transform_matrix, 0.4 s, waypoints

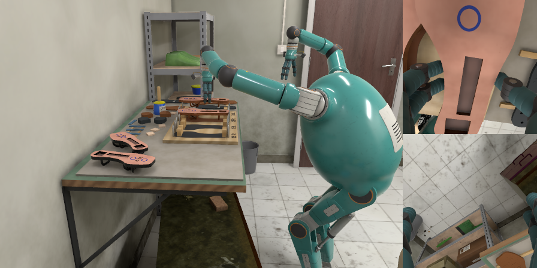R 372 -279 192, 0 0 -100, 0 100 0, 126, tips 0 -75 146, 12 74 147, -12 74 147. L 629 164 105, 1 1 -100, 65 -76 0, 54, tips 0 36 145, 12 -36 146, -12 -36 146. Base. Camera -352 1449 466, 59 -74 -33, -79 -62 -1
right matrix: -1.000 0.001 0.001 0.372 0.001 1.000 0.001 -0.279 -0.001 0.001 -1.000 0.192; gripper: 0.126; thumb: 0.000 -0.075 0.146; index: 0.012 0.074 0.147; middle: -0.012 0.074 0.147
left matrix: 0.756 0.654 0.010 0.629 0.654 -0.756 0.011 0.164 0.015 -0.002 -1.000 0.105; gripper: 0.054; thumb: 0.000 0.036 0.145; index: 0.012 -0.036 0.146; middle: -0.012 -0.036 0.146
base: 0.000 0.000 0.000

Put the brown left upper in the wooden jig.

right matrix: -1.000 0.002 0.001 0.372 0.002 1.000 0.001 -0.279 -0.001 0.001 -1.000 0.192
left matrix: 0.759 0.650 0.012 0.628 0.650 -0.760 0.007 0.164 0.014 0.003 -1.000 0.103; gripper: 0.040; thumb: 0.000 0.003 0.134; index: 0.012 -0.009 0.140; middle: -0.012 -0.010 0.140
